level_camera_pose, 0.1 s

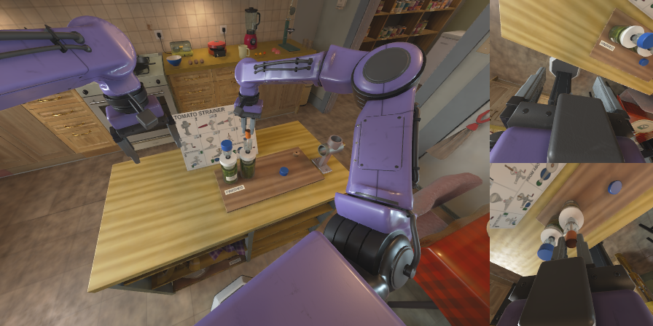R 14 410 529, 0 100 0, 98 0 -21, 22. L -224 293 300, 0 100 0, 84 0 54, 94. Base. Camera 718, 0 76 65, 100 0 0
R503603382500600500598500479022 L444573325500600500584500554094 B500500500

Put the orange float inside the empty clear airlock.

R503606382500600500598500479019
